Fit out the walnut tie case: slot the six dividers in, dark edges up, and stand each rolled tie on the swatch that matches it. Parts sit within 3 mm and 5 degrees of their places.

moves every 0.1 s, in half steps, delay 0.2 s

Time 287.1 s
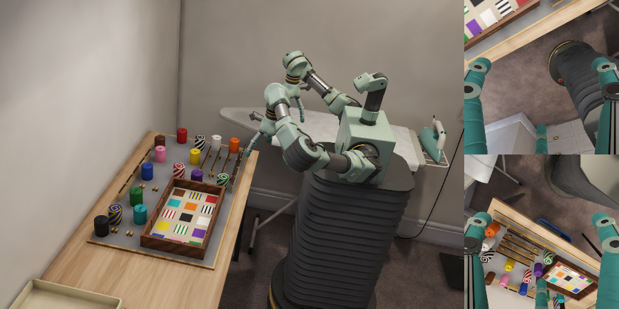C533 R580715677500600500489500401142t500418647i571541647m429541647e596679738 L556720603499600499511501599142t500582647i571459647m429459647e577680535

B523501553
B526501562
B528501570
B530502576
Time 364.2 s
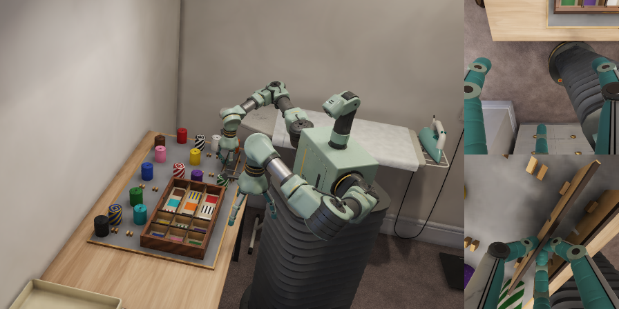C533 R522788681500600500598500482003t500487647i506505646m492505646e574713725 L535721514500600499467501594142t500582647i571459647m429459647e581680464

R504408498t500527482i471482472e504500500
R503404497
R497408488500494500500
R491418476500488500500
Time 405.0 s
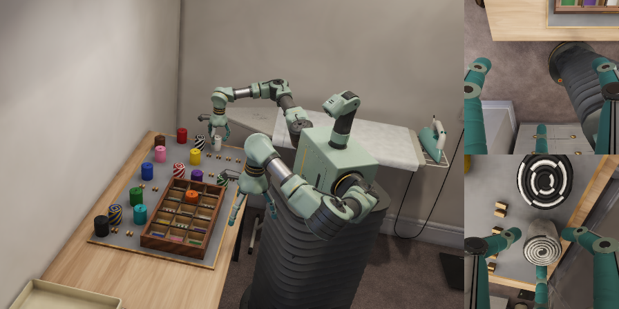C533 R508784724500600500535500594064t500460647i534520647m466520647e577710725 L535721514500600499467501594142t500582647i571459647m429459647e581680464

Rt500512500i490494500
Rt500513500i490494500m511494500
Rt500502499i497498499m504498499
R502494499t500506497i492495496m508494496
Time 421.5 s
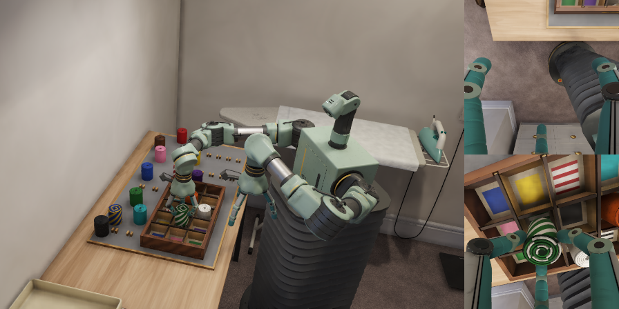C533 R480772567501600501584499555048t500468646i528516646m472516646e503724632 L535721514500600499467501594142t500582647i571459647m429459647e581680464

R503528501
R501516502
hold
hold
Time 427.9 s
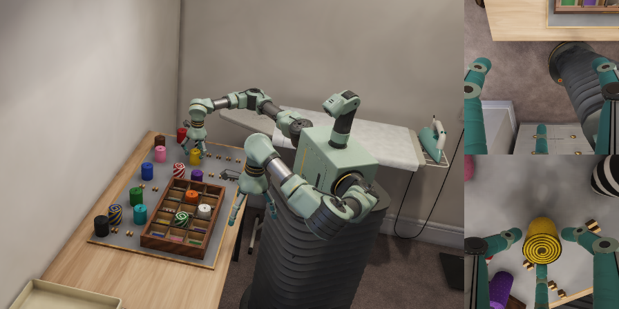C533 R484784688500600500598500521063t500461646i534520647m466520646e549720715 L535721514500600499467501594142t500582647i571459647m429459647e581680464

Rt500502500i500501500m509494500
R502496499t500503499i495497498m504498499
R502494499t500507497i489494496m508495496
R503486501t500511496i485491494m511494495
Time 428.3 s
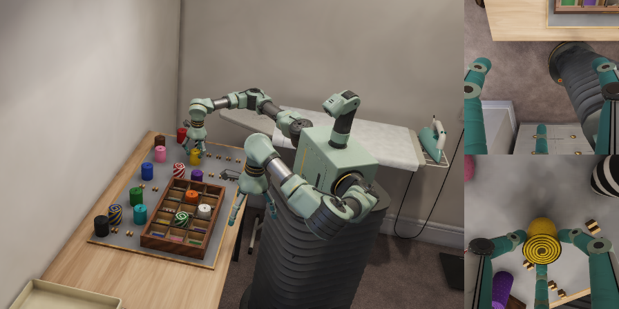C533 R484784688500600500598500521050t500468647i530517648m472516647e549720715 L535721514500600499467501594142t500582647i571459647m429459647e581680464

R502472499m511494495
R502452499i487491495
R504434498t500509497
R503416497
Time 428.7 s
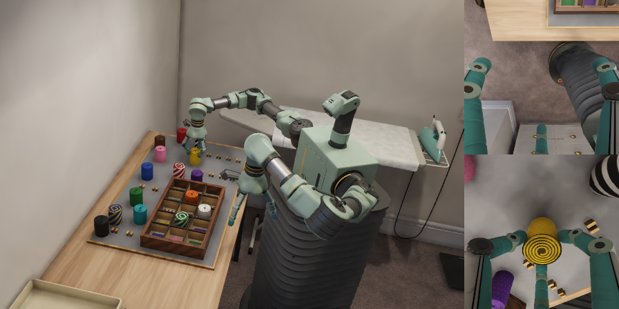C533 R484782688500600500598500521048t500468646i529517646m473515646e549719715 L535721514500600499467501594142t500582647i571459647m429459647e581680464

R503410492
R498414477
R494426459
R490446430
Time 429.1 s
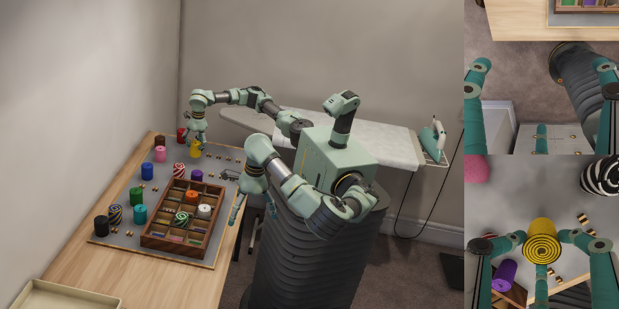C533 R484770687500600500598500521048t500468646i529517646m473515646e549717715 L535721514500600499467501594142t500582647i571459647m429459647e581680464

R484466404
R481482381
R479492369
R478496362
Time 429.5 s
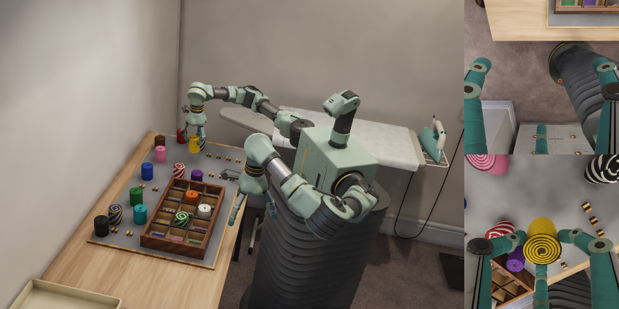C533 R482760678500600500598500521048t500468646i529517646m473515646e543717711 L535721514500600499467501594142t500582647i571459647m429459647e581680464

R478498361499500498500
R478498361
R478498361
R479498360
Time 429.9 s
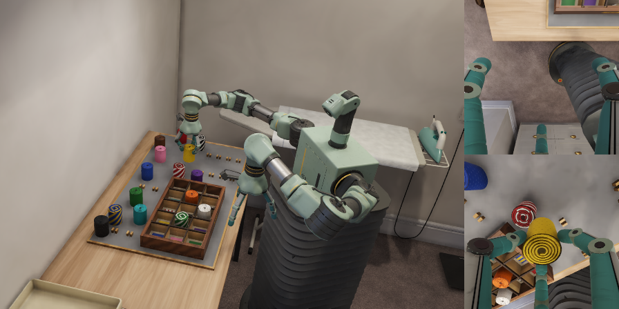C533 R478760656500600500598500521048t500468646i529517646m473515646e530718700 L535721514500600499467501594142t500582647i571459647m429459647e581680464

R478498361e430494396
R479500360
R478498361
R478498361t500510497i488490495m511496496
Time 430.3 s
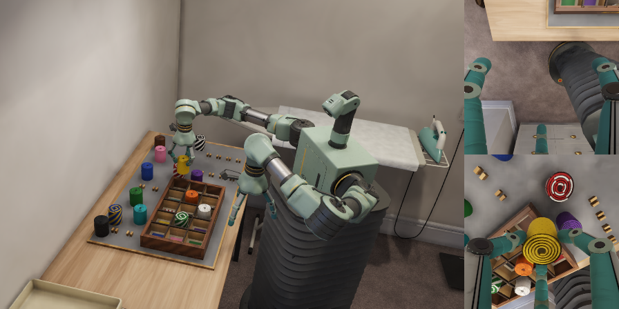C533 R473760632501600500598499521048t500468646i529517646m473515646e517719684 L535721514500600499467501594142t500582647i571459647m429459647e581680464

R478498361
R478500361e460488371
R478498361
R478498362
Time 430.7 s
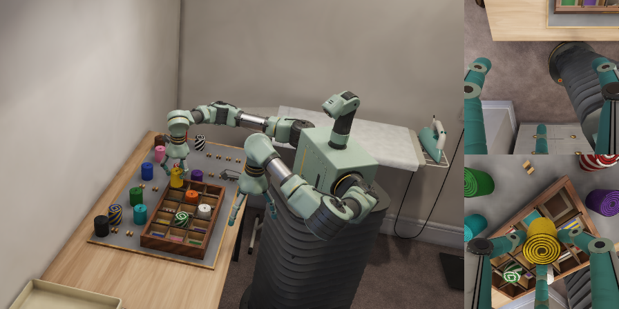C533 R469761609501600500598499521048t500468646i530516646m474516646e508718665 L535721514500600499467501594142t500582647i571459647m429459647e581680464

R478500367
R481508381i487492496m510495497
R484512399
R490518430
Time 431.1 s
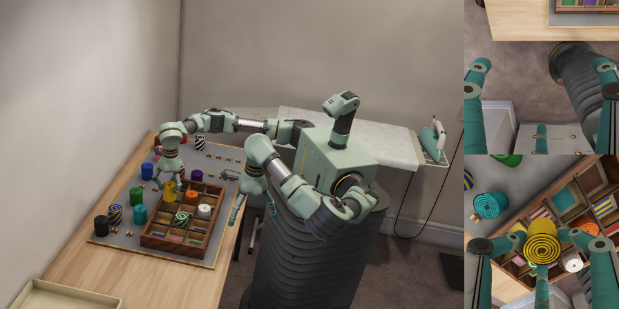C533 R465761585501600500598499521048t500468646i530516646m474516646e503715643 L535721514500600499467501594142t500582647i571459647m429459647e581680464

R495520456
R498518481
R501512493
R502506499
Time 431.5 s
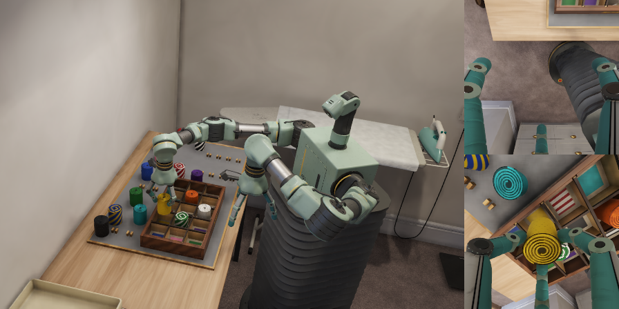C533 R462764571501600500598499521048t500468646i530516647m474516646e503715627 L535721514500600499467501594142t500582647i571459647m429459647e581680464

hold
Ri486492495m509494497
hold
hold
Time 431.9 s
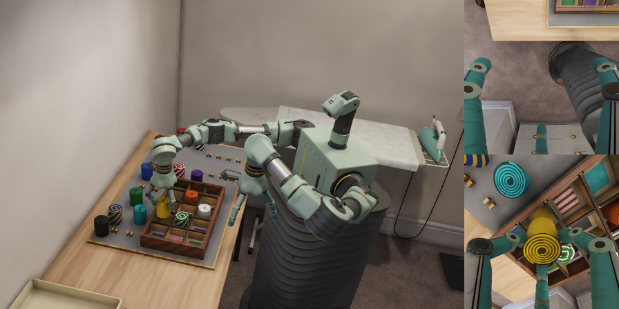C533 R462766570501600500598499521048t500468646i530516647m474516646e503717626 L535721514500600499467501594142t500582647i571459647m429459647e581680464

hold
hold
R503498505
hold
R503498505
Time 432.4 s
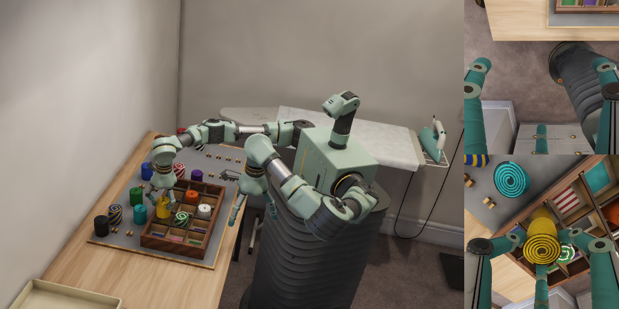C533 R462766570501600500598499521048t500468646i529516646m473515646e503717626 L535721514500600499467501594142t500582647i571459647m429459647e581680464

hold
R503496503
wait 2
R503498501
R503502501501500502500
R503508501
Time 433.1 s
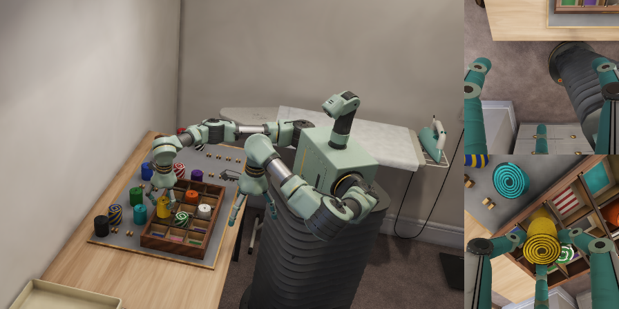C533 R462766570501600500598499521048t500468646i529516646m473515646e503717627 L535721514500600499467501594142t500582647i571459647m429459647e581680464

R504514498502500504500
R502524499
R502534499
R503544501
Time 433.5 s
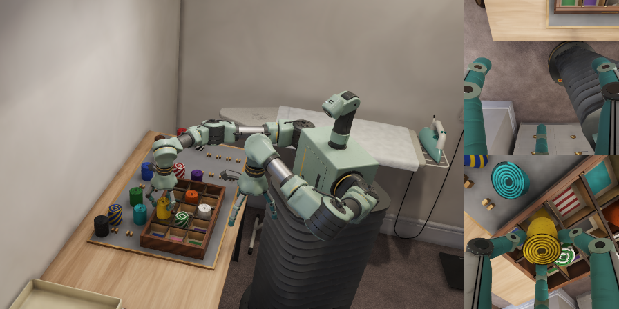C533 R462768570500600501598500521048t500468646i529516646m473515646e503718627 L535721514500600499467501594142t500582647i571459647m429459647e581680464

R503550503
R503548503i487490495m509496497
R503540503
R503528501
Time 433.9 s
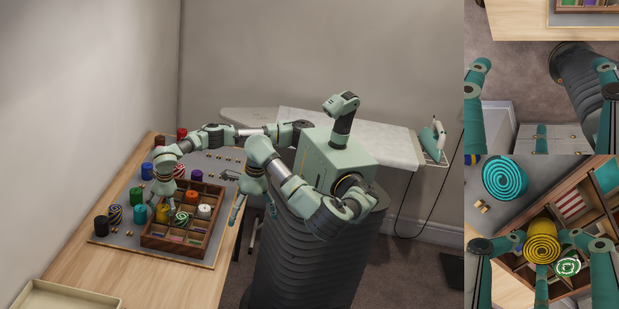C533 R462776570499600501598501521048t500468646i529516646m473515646e503722627 L535721514500600499467501594142t500582647i571459647m429459647e581680464

R503516501
R503506501498500501500
hold
Rt501510497i487492496
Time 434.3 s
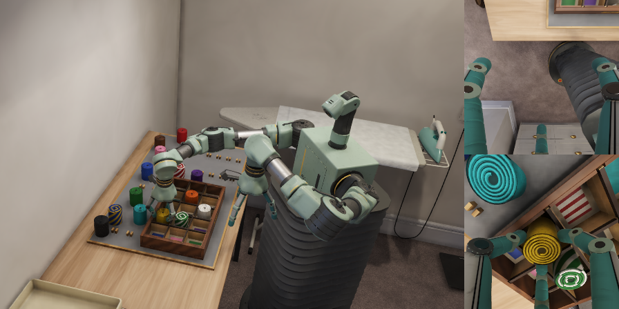C533 R462781570499600501598501521048t500468646i530516646m473516646e504726627 L535721514500600499467501594142t500582647i571459647m429459647e581680464

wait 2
Rt500505499i494496499m504498499
Rt500499500i500499500m501500500
Rt500498500i501500500m499501500
R503496501t500497500i502501500m498501500
R503486501t500497500i503502500m497502500
R503474503t500496500i504503500m495503500
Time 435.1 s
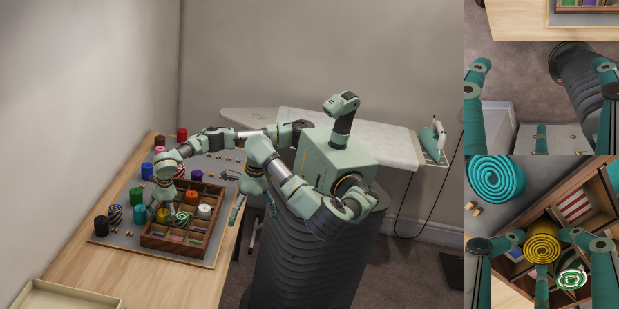C533 R462781570499600500598501521052t500466647i531517647m472517646e504727627 L535721514500600499467501594142t500582647i571459647m429459647e581680464

R502456508i502502500
R499446518
R494444536t500499500m498501500
R490452555
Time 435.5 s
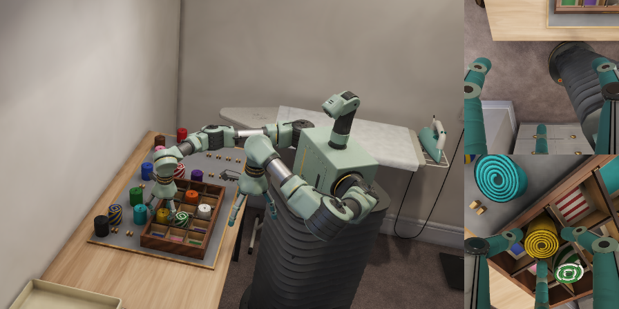C533 R462777570499600500598501521061t500462647i534519647m468519646e503725628 L535721514500600499467501594142t500582647i571459647m429459647e581680464

R488468578
R484480595
R482488605
R481490608
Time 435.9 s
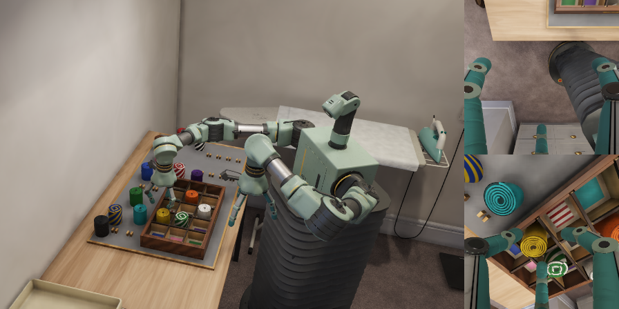C533 R460770580499600500598501521062t500461647i534519647m467520646e503719634 L535721514500600499467501594142t500582647i571459647m429459647e581680464

R481492608
R481492608501500497500
R481492608
R481490608
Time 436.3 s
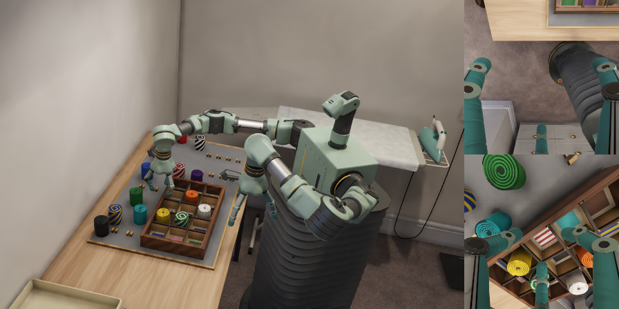C533 R456768597499600500598501521062t500461647i534519647m467520646e504718649 L535721514500600499467501594142t500582647i571459647m429459647e581680464

R481490608e515498557
R481490608e515498552
R483492607e516500550
R483490607
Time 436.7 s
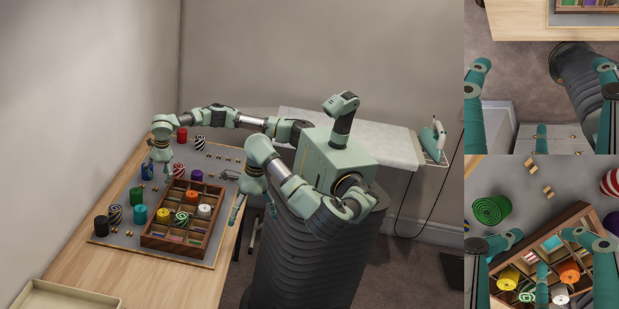C533 R453767616500600500598500521062t500461647i534519647m467520646e506716660 L535721514500600499467501594142t500582647i571459647m429459647e581680464

R482492605
R483492602500500500500
R485492591
R487492577
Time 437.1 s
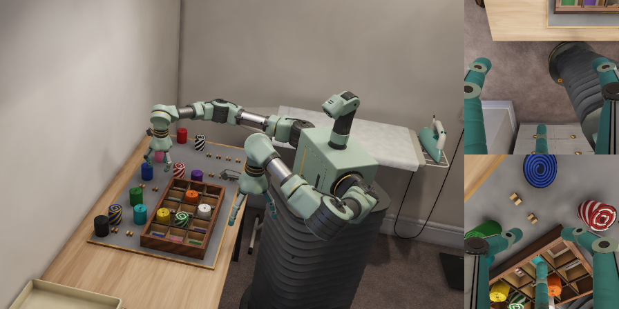C533 R449767634500600500598500521062t500461647i534519647m467520646e509716670 L535721514500600499467501594142t500582647i571459647m429459647e581680464

R492494554
R497494532
R500496515
hold
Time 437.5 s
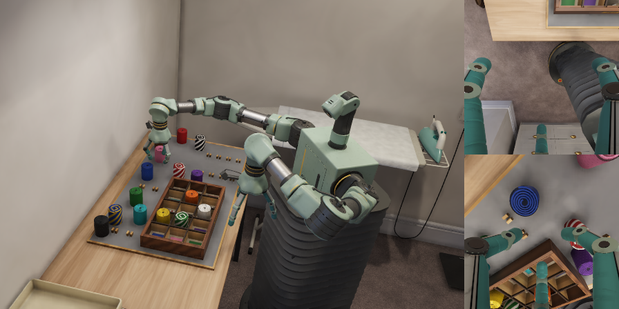C533 R447766646500600500598500521062t500461647i534519647m467520646e511714674 L535721514500600499467501594142t500582647i571459647m429459647e581680464

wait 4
R505496496
hold
hold
R503496497
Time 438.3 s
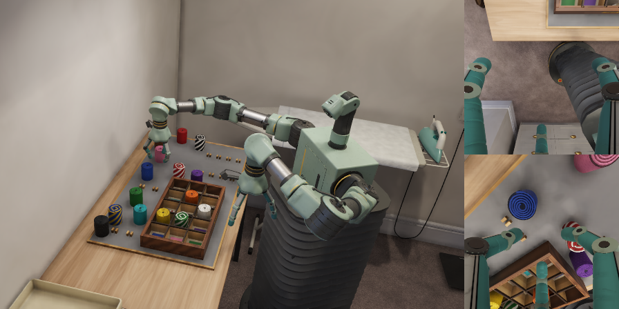C533 R447766648500600500598500521062t500461647i534519647m467520646e512714675 L535721514500600499467501594142t500582647i571459647m429459647e581680464

hold
hold
hold
B501500501
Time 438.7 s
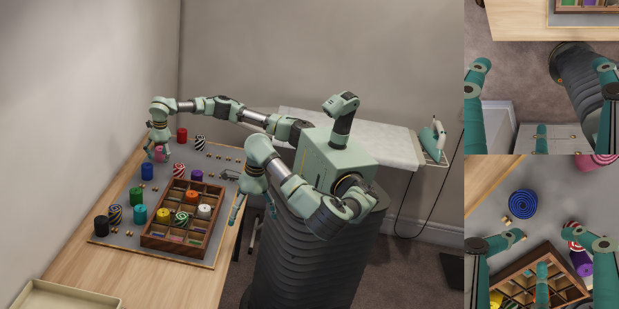C533 R447766647500600500598500521062t500461647i534519647m467520646e512714675 L535721514500600499467501594142t500582647i571459647m429459647e581680464

B505503509
B513510523
B523517540
R500498487502500499500 B532523555
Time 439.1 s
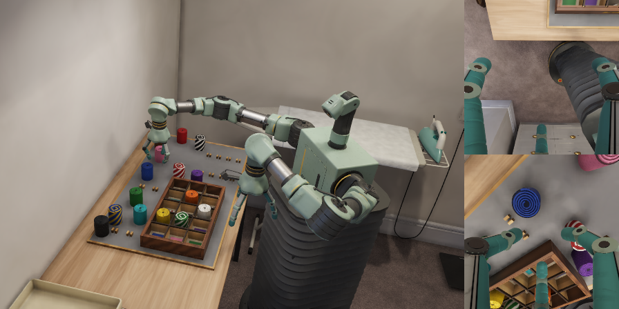C533 R445766644500600500598500522062t500461647i534519647m467520646e510714673 L536721513500600499465501594142t500582647i571459647m429459647e582680464

B537528566
B540532572
R505494502 B541532573
B539530570
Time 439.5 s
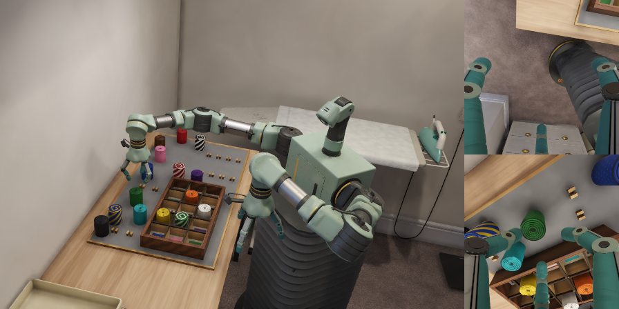C533 R429766600501600500593499537062t500461647i534519647m467520646e491714644 L539722485501600499451501587142t500582647i571459647m429459647e592680447

B534526562
B527521549
B519514534
B509507517
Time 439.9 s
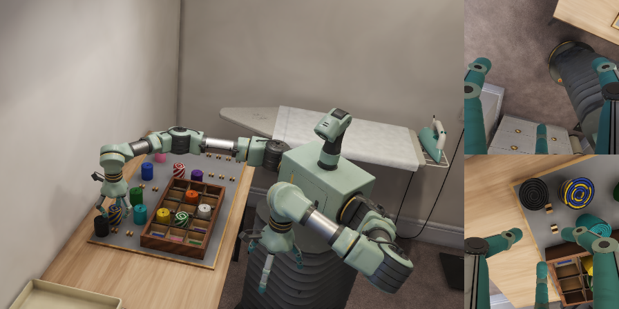C533 R421766547500600501584499554062t500461647i534519647m467520646e473714601 L551721454500600500435500576142t500582647i571459647m429459647e610680427

hold
hold
hold
hold
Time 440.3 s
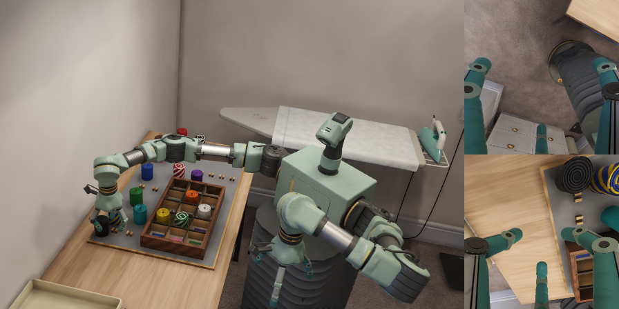C533 R421765535500600501582500558062t500461647i534519647m466520646e469714587 L555721448500600500432500573142t500582647i571459647m429459647e617680421

hold
hold
hold
hold
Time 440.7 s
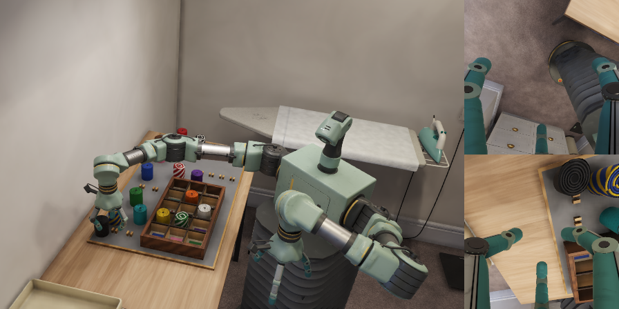C533 R420766535501600500582499558062t500461647i534519647m466520646e469714586 L554721448500600499432501573142t500582647i571459647m429459647e617680421

hold
hold
hold
hold
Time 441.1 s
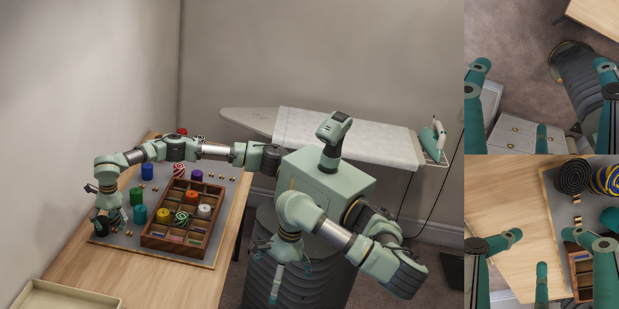C533 R420766535500600500582500558062t500461647i534519647m466520646e469714586 L554721449500600499432501573142t500582647i571459647m429459647e617680421

R503496501500502500500t500499500m499500500
R501498506500508500500
R495498513500518500500
R490500520500530500500
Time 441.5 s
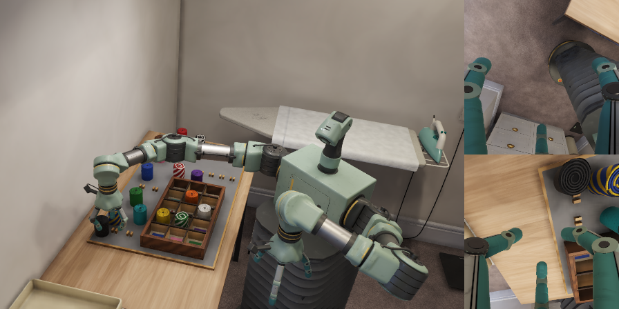C533 R420766535500600500582499557062t500461647i534519647m466520646e469714586 L554721448500600499432501573142t500582647i571459647m429459647e617680421

R483502530500544500500
R479504536500554500500
R475504540501562502500
R474504543501566502500
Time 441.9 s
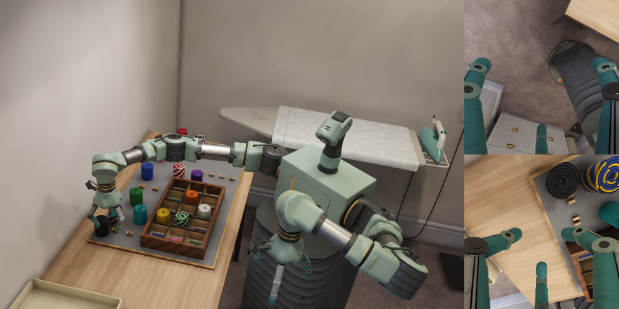C533 R418766539501600500591499541063t500461647i534519647m466520646e469714587 L554721449500600499432501573142t500582647i571459647m429459647e617680421

R474504543501568502500
R474506543500568500500
R474506543500568500500
R474506543501568502500
